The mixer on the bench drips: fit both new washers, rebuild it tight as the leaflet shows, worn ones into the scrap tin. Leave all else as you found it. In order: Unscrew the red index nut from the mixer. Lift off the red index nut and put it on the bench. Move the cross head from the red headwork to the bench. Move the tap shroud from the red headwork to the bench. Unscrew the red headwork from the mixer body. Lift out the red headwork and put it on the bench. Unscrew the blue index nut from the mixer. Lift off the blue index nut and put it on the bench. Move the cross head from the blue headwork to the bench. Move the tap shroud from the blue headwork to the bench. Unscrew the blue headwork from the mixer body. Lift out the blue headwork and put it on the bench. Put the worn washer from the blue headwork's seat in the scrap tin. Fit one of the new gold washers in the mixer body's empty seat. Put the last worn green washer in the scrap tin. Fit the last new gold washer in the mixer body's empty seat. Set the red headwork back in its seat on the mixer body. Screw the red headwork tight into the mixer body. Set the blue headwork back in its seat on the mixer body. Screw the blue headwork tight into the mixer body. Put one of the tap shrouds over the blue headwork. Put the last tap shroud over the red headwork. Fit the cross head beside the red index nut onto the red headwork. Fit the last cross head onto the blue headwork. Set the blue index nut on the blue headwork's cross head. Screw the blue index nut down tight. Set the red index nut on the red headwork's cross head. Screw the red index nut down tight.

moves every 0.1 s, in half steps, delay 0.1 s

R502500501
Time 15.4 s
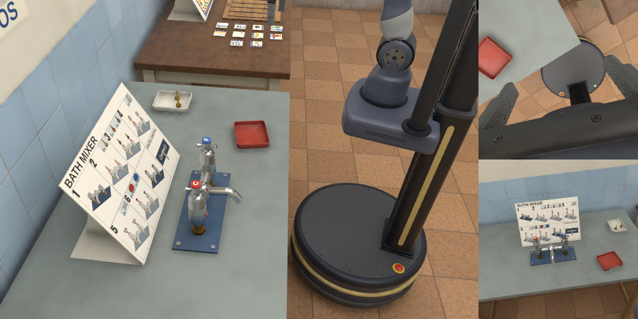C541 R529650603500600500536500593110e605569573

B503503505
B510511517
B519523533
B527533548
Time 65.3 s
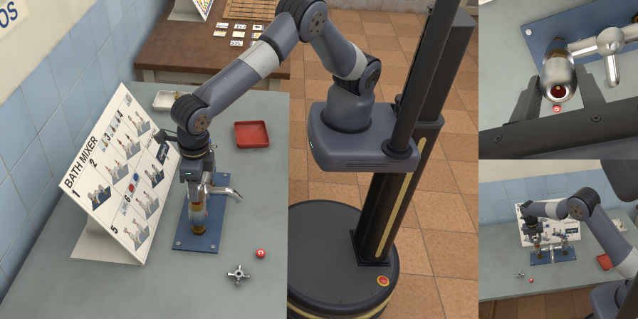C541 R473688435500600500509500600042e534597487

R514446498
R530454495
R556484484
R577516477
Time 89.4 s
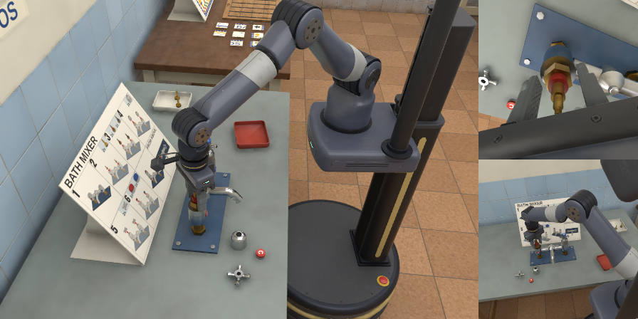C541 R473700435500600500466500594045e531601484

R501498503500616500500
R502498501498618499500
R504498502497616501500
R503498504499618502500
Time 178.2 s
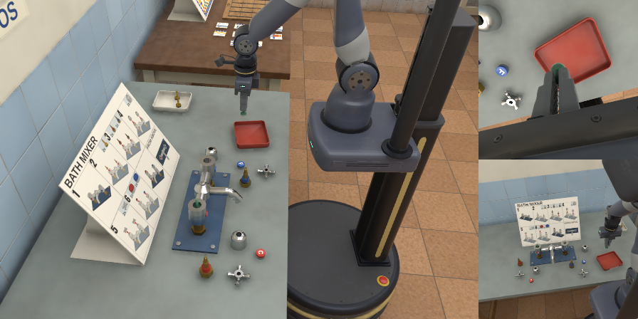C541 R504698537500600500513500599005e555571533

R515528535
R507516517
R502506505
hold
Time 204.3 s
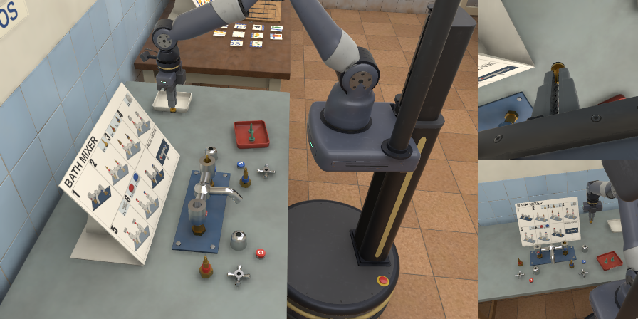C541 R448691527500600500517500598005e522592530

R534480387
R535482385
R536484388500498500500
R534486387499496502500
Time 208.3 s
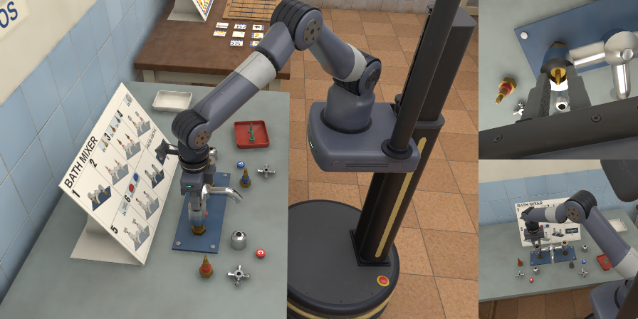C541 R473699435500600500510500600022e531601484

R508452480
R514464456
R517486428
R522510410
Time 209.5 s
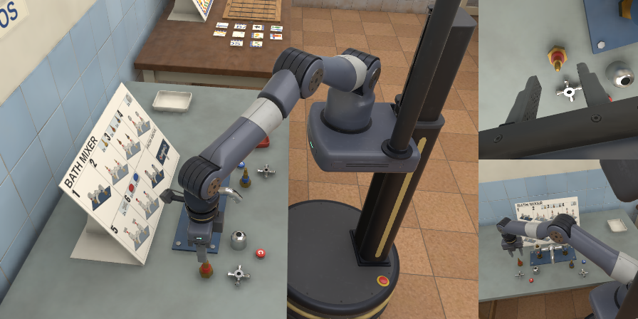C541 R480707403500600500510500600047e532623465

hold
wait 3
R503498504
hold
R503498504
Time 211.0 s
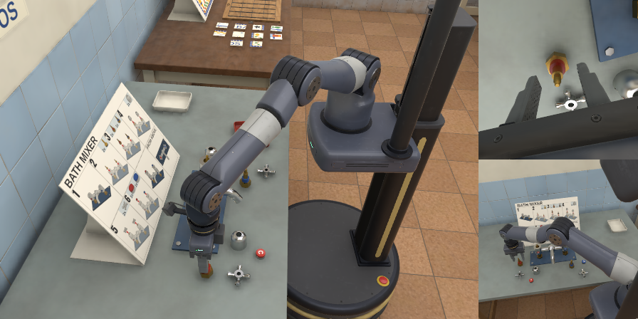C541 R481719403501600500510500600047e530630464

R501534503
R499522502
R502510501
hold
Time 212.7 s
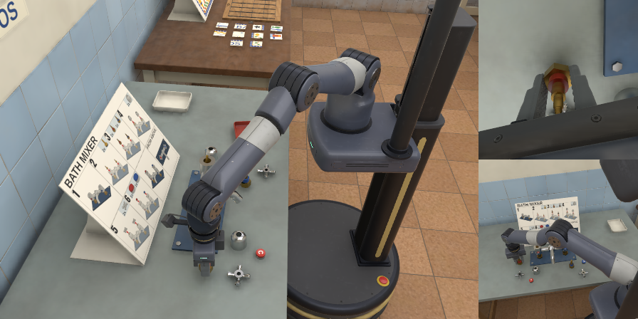C541 R480720404500600500482500598029e531628464

R498430521500394500500
R495430527500390500500
R494434533500388500500
R493438539502388501500
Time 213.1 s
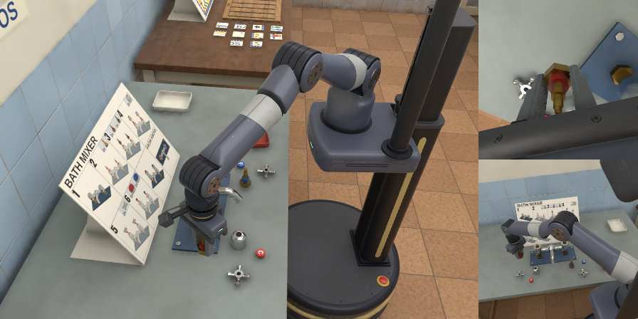C541 R479706409500600499416500555029e532617469

R493440544502386501500
R491442547502386501500
R491448552500388500500
R489452555500388500500
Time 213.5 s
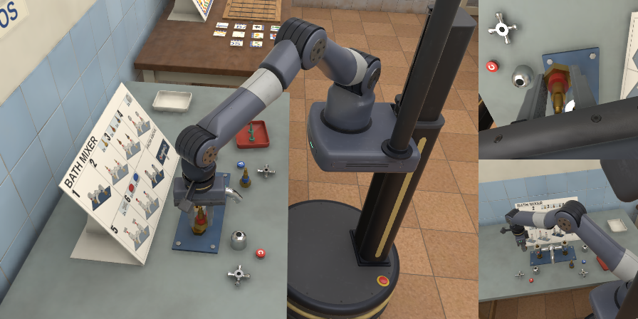C541 R477694418500600500404500474029e533607476

R488458562502388501500
R488466562502388501500
R489486560502394501500
R490506553500402500500
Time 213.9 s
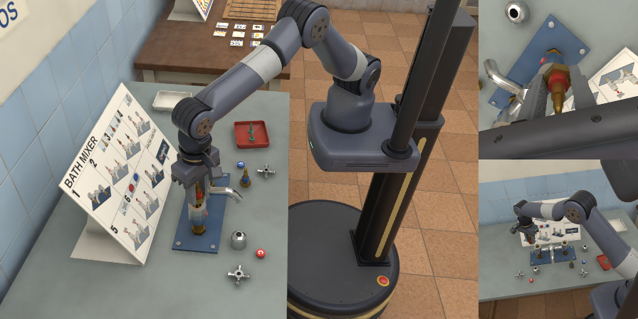C541 R475688430500600500445500416029e534600482

R494520533500428500500
R497522514500454500500
R500514504502476501500
hold
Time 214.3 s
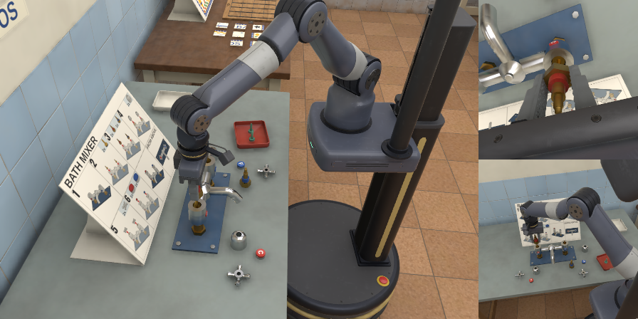C541 R473692435500600500490500400029e532599485

hold
hold
R502504501
R503510499
R504516500
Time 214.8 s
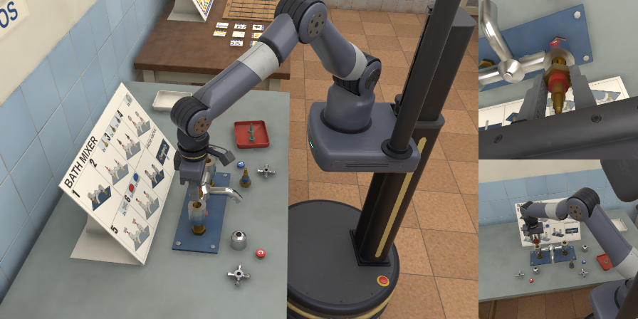C541 R473693435500600501491501400029e532599485

R504516502
R501518503
R501516503
R501514503
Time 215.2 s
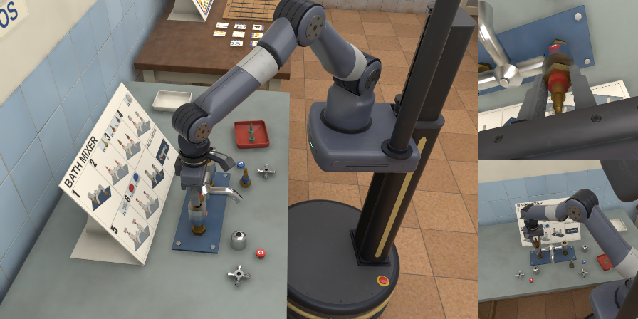C541 R474697435500600501491501400029e531600484

R502510501
hold
R501502503
hold
hold
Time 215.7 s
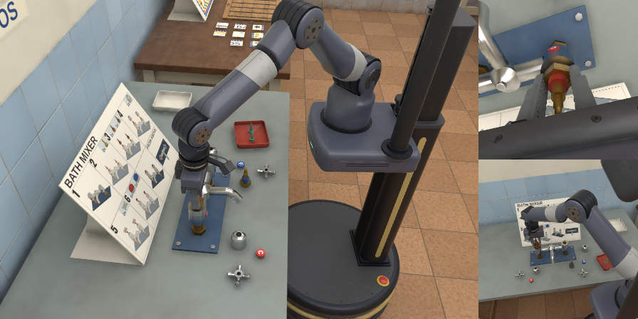C541 R474699435500600500491500400029e531601484

R501502503500532500500
R501502503500566500500
R501502503499592502500
R501502503499608502500
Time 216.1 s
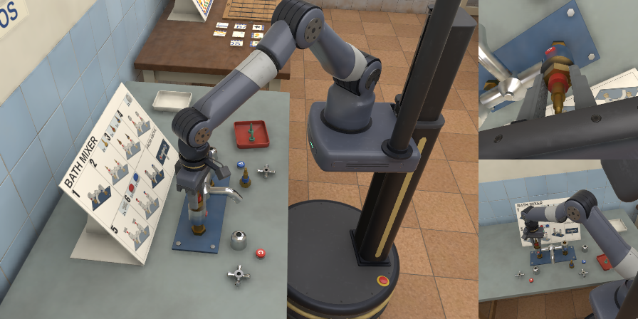C541 R474699435500600500451501413029e531601484

R501502503500616500500
R501502503499620502500
R501502503499620502500
R503502504499618502500
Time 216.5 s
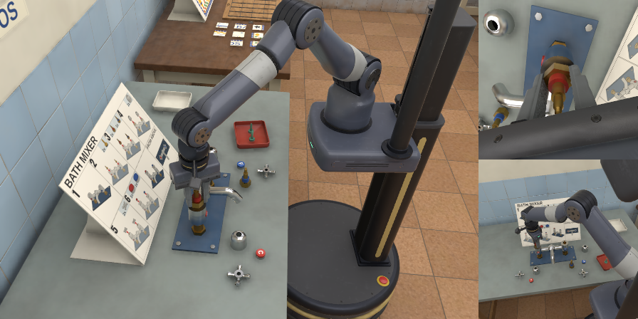C541 R473699435500600500405500470029e531601484

R503502504499620502500
R503502504499618502500
R503502504499618502500
R503502504499618502500
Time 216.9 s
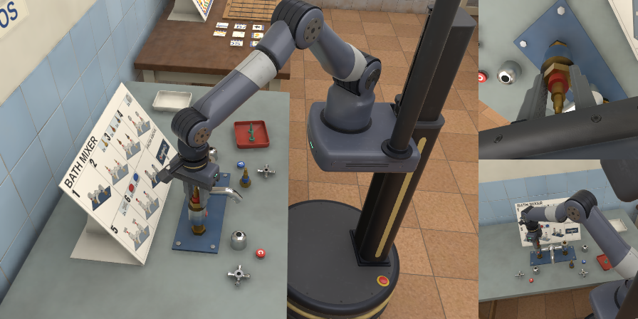C541 R473699435500600500422500563029e531601484

R503502504499620502500
R504502502499618502500
R504502502499620502500
R504502502500614500500
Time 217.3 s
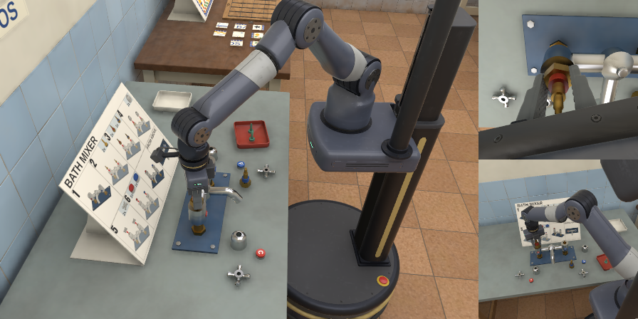C541 R473699435500600500499500600029e531601484

R504502502500602500500
R504502502499580502500
R504502502499548502500
hold
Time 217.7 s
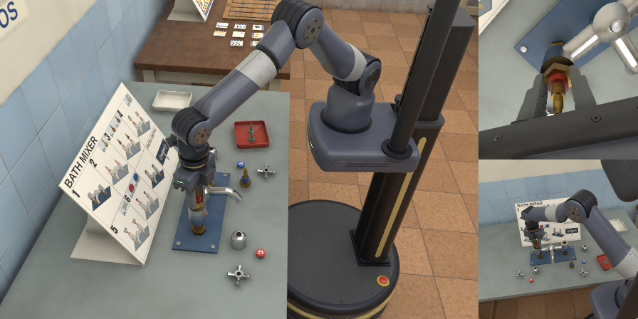C541 R473699435500600500552500585029e531601484

hold
hold
R504502502500500500516
hold
hold
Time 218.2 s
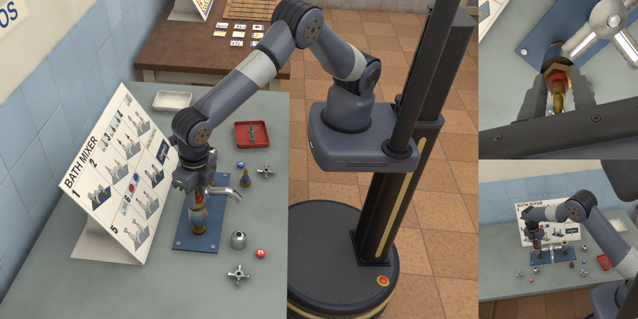C541 R474700435501600500555499583036e531602484

hold
R502498501499482502500
R502498501499450502500
R502498501500420500500
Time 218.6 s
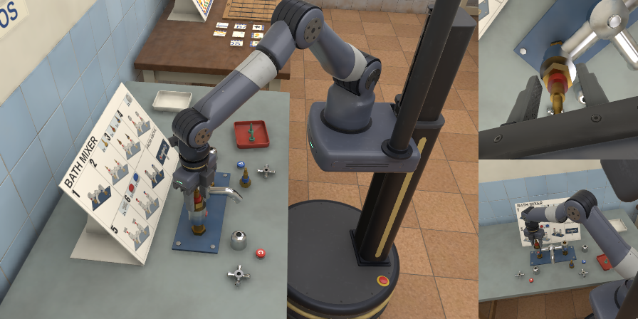C541 R474700435500600500551500586045e531601484

R501498503500400500500
R501498503500392500500
R501498503500390500500
R502498501500388500500
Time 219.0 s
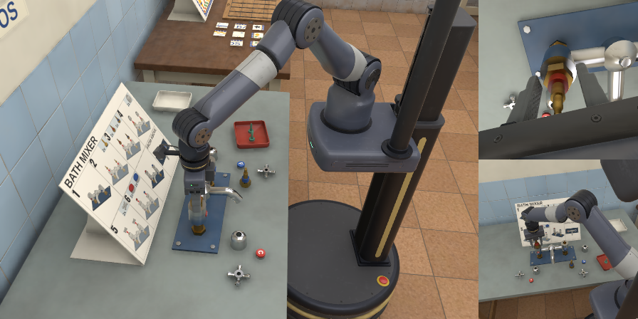C541 R474700435500600500484500599045e531601484

R501498503500388500500
R501498503502388501500
R501498503502388501500
R502498501500386500500
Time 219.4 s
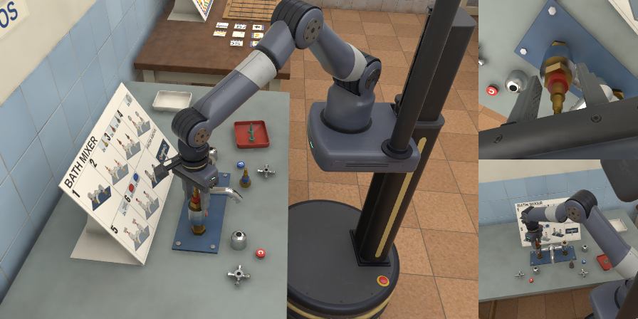C541 R473700435500600500411500545045e531602484

R502498501500386500500
R502498501500388500500
R504498502500386500500
R503498504500388500500
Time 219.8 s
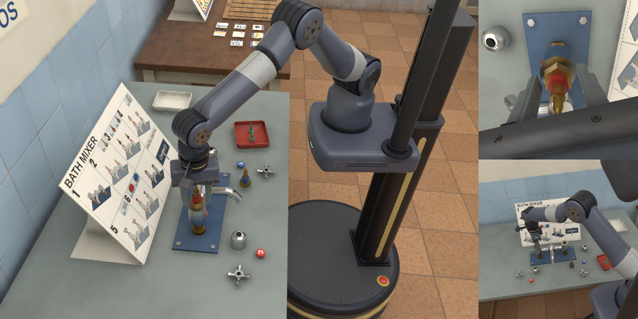C541 R473700435500600500407501463045e531602484

R501496503500388500500
R501496503500388500500
R501498503500386500500
R502498501499390502500
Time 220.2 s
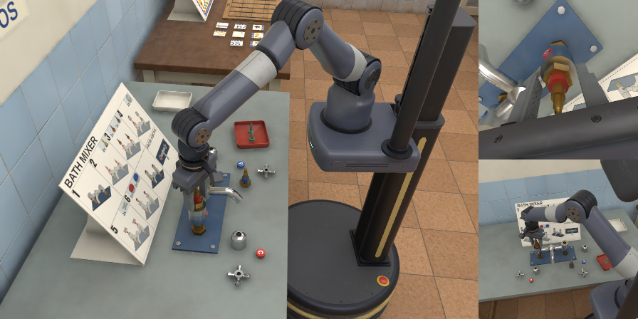C541 R474700435500600501465501406045e531601484

R502498501499398502500
R502498501500414500500
R501498503500438500500
R501498503500460500460
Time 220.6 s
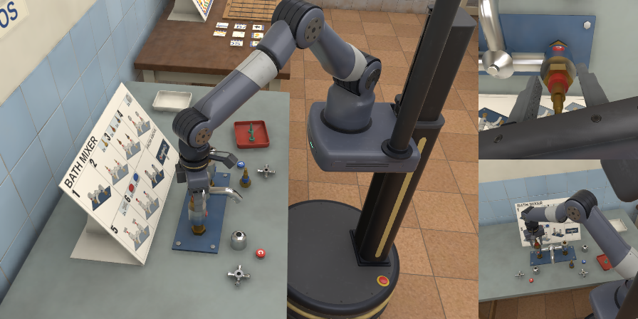C541 R474700435500600500528500404045e531601484

R501498503500484500460
R502498501500496500460
R502498501500500500465
hold
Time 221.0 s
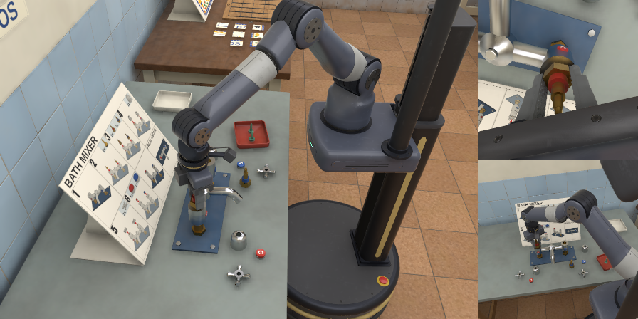C541 R473700435500600500545500411030e531601484

hold
R501498503500518500500
R501498503500548500500
R501498503500578500500
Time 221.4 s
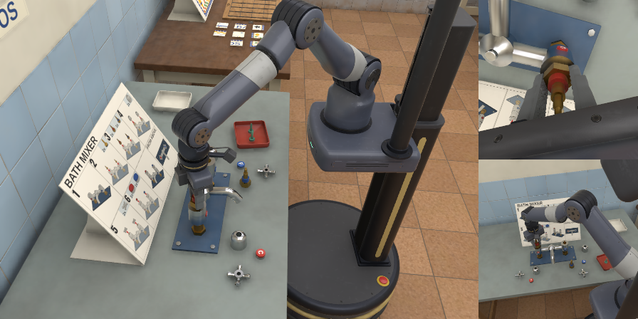C541 R473700435500600500540500409029e531601484

R502498501500600500500
R502498501500612500500
R502498501500618500500
R502498501499616502500
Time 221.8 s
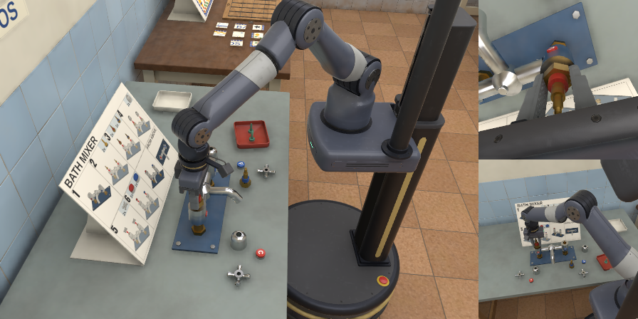C541 R473700435500600501462501407029e531602484

R502498501499618502500
R502498501500618500500
R502498501499618502500
R502498501499618502500
